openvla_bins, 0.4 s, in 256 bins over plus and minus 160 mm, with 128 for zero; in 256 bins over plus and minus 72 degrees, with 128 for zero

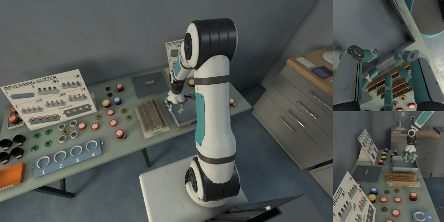R 57 -25 957, 1 58 81, -93 30 -21, 55, tips 0 -42 147, 30 -10 147, 19 26 147, -19 26 147, -31 -10 147. Base. Camera 1687, 0 -58 -82

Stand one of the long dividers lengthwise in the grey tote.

62 123 160 128 127 127 47 128 139 128 123 130 129 125 124 129 131 124 129 133 130 129 128 128 128
